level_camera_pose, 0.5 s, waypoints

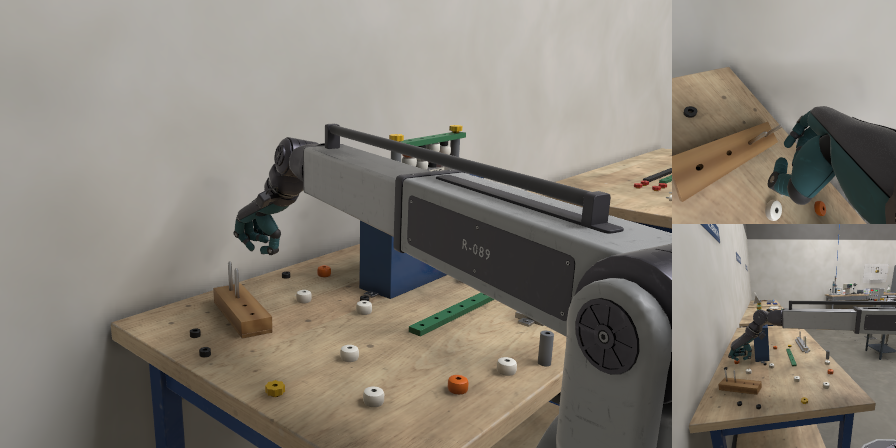R -150 402 1217, 6 99 9, -80 0 60, 4, tips 18 31 104, 18 64 105, 6 36 87, -8 32 78, -18 32 70. Base. Camera 526, 0 27 96, 100 0 0
R462600554506599509420500560004t500500500i500500500m500500500r500500500l500500500 B500500500

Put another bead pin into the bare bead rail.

R451603554500600501423499564004i500499500m500499499
